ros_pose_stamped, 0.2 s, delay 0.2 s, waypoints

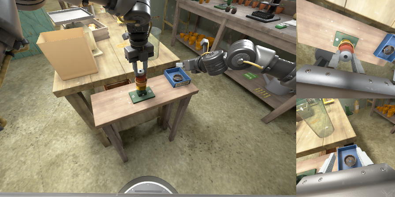R 696 -190 138, 80 29 -52, 34 -94 0, 66. L 584 40 166, 0 0 -100, 49 -87 0, 35. Camera 129 0 501, 65 1 -76, 1 -100 0
right_pose: {position: {x: 0.6956, y: -0.1905, z: 0.1381}, orientation: {x: -0.860, y: -0.150, z: -0.481, w: 0.085}}
right_gripper: {position: 0.0662}
left_pose: {position: {x: 0.5840, y: 0.0397, z: 0.1657}, orientation: {x: 0.967, y: 0.253, z: 0.000, w: 0.001}}
left_gripper: {position: 0.0350}

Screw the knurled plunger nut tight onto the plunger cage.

right_pose: {position: {x: 0.6957, y: -0.1904, z: 0.1380}, orientation: {x: -0.862, y: -0.150, z: -0.476, w: 0.086}}
left_pose: {position: {x: 0.5839, y: 0.0401, z: 0.1652}, orientation: {x: 0.960, y: 0.280, z: 0.000, w: 0.001}}
left_gripper: {position: 0.0459}
